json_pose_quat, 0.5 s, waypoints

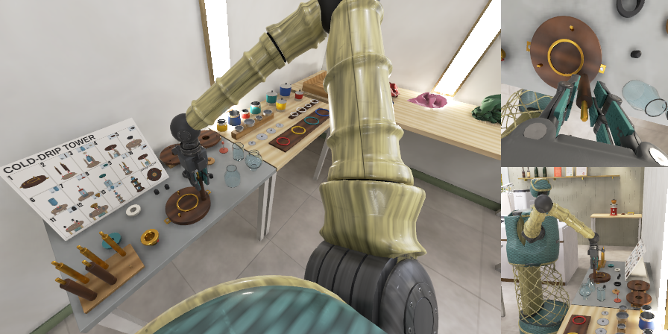R 618 -226 131, 0 0 -100, 12 -99 0, 28. Camera 114 -54 669, 56 -47 -68, -64 -77 0
{"arm": {"position": [0.618, -0.226, 0.131], "rotation": [0.002, -0.998, -0.061, -0.001], "gripper": 0.028}}

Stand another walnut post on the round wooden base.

{"arm": {"position": [0.618, -0.226, 0.139], "rotation": [0.001, -0.998, -0.061, -0.001], "gripper": 0.032}}
